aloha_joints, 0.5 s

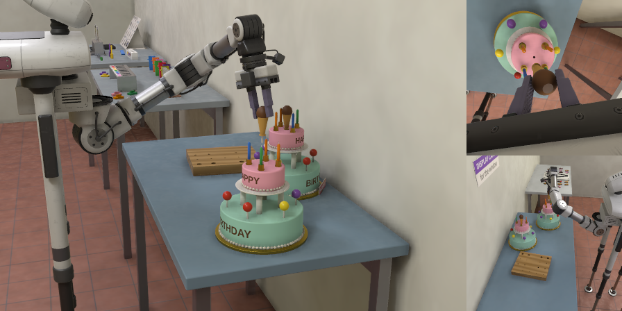R joints -10 117 68 81 70 100 69, 662 -341 345, 13 -21 -97, 50 -83 25, 34. Torso joints 550. Base. Camera 148 -1759 709, 28 91 -30, 96 -29 0
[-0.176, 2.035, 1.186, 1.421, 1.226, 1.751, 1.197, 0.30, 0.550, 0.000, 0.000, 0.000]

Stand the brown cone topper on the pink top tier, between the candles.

[-0.190, 1.980, 1.225, 1.508, 1.264, 1.682, 1.160, 0.22, 0.551, 0.000, 0.000, 0.000]
